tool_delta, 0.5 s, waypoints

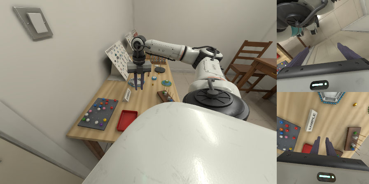R 4 364 487, 0 100 -1, 99 0 12, 24. L -251 198 -269, 0 100 0, -50 0 -87, 128. Base. Head -60 39. Camera 488, 0 64 77, 100 0 0

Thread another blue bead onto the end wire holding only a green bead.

R487307532500500523500 L500500500 B500500500
